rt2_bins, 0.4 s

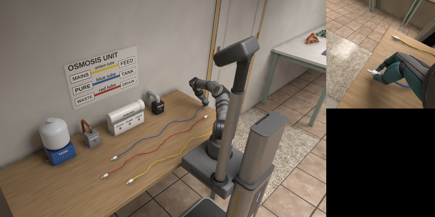R 467 -369 36, 29 -40 -87, -94 5 -33, 1, tips 13 29 104, 15 50 106, 6 37 53. Base. Camera -481 944 1074, 60 -57 -56, -68 -74 2

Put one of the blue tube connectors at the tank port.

0 127 179 119 120 157 131 254 128 128 128 128 128 128 128 128 128 128 128 128
